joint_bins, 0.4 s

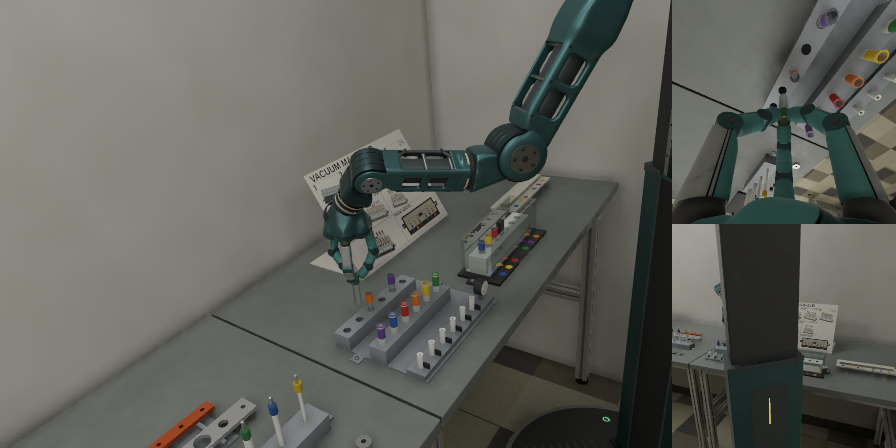R joints -5 24 77 -29 -73 -131, 565 -8 147, 1 0 -100, -75 66 -1, 10, tips 0 -13 151, 12 7 151, -12 7 151. Torso joints 828. Base. Camera 539 899 674, 5 -91 -41, -99 2 -15

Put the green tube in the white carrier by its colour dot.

143 102 193 117 77 134 0 128 128 128 128 128 128 128 128 128 128 128 128 128
